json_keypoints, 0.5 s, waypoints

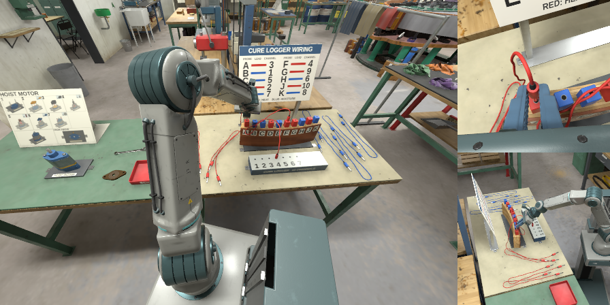R 8 -626 224, 5 -71 -70, -100 -7 0, 12. Base. Head -77 47. Camera -58 72 680, 15 -66 -73, -97 -22 0
{"arm": {"points": [2.2, -541.2, 308.3, 24.4, -625.2, 224.0, -7.5, -627.5, 223.9]}, "base": [0.0, 0.0, 0.000], "head": [-1.344, 0.821]}

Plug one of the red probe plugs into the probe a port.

{"arm": {"points": [1.1, -540.3, 280.0, 18.0, -624.9, 196.0, -2.4, -626.4, 195.9]}}
